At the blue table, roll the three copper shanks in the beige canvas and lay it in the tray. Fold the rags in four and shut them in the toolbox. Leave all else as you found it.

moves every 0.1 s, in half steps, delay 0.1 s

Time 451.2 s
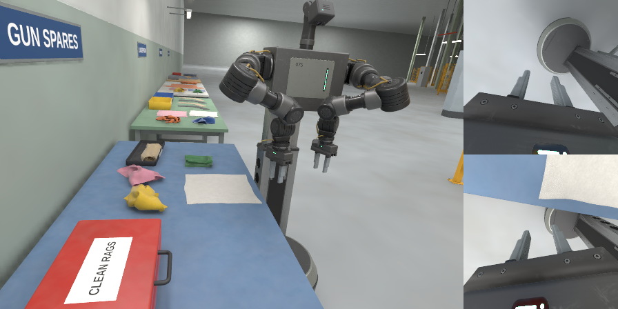C518 R550612516500600500449500586043e503518487 L607613554500600500449500586044e646520513

B533500506
B544500511
B552501511
B560501510
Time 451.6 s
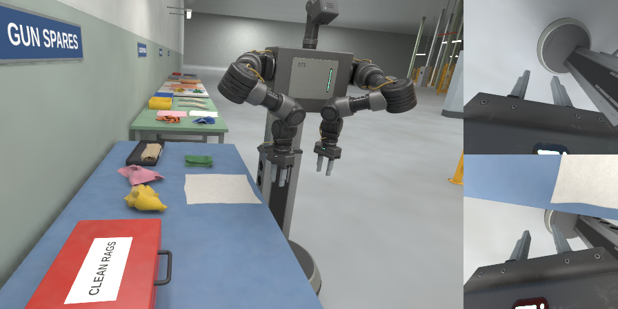C518 R553612499500600500449500586043e506518471 L610613536500600500449500586044e649520497

B565501509
B569502507
B570502507
B570502505
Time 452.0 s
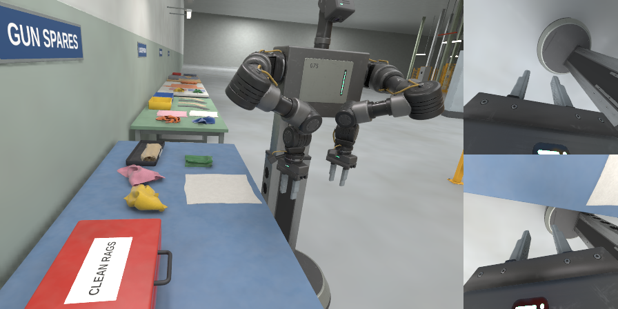C518 R559612475500600500448500585043e513518443 L616613513500600500448500586044e656520470

B569502503
B564502502
B558502501
B552502499
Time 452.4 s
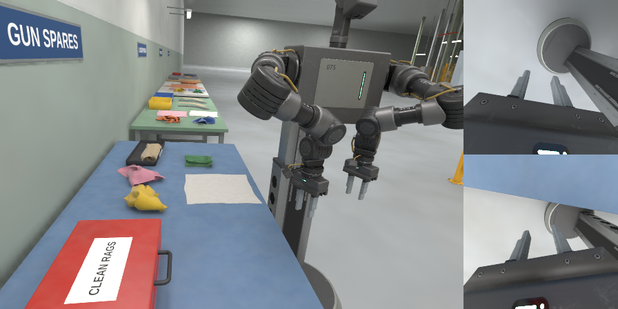C518 R567613445500600500447500585043e520518416 L623613483500600500448500585044e663520444

B543502498
B533502497
B521501497
B510501496
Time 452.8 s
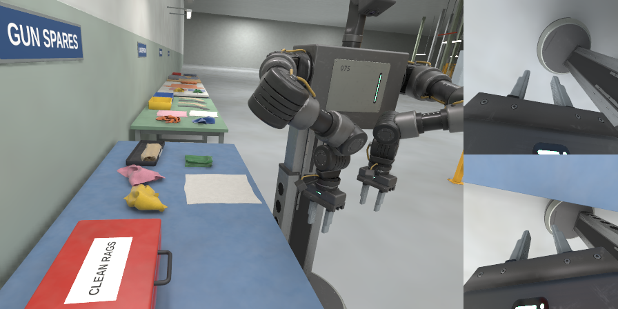C518 R570613430500600501447500585043e524518401 L627613468500600501447499585044e667520431

B502501495
B499501493
B500501489
B501501482
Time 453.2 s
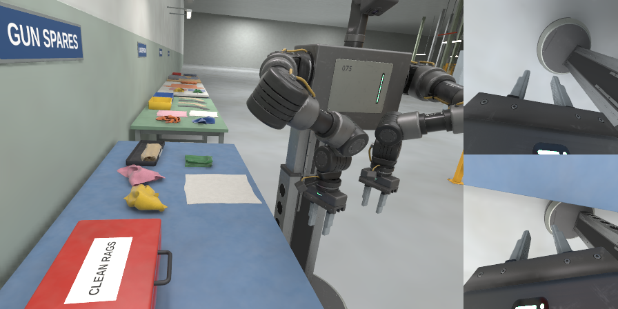C518 R568612432500600500449500586043e521517403 L625613469500600500449500586044e664520428

B502501476
B502501470
B502501464
R497498503 B501501458
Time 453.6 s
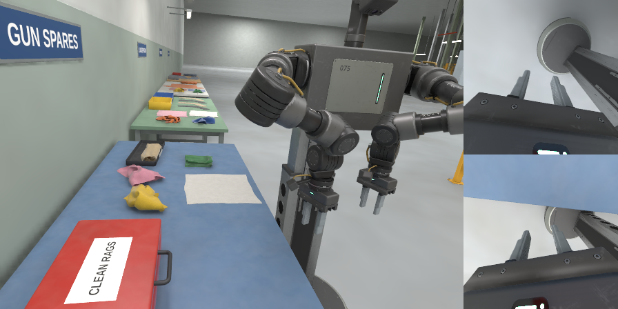C518 R561613433500600500456500590043e512518409 L621613465500600500457500590044e656520423

B502501453
B502501449
L499500499 B503501443
B503501439
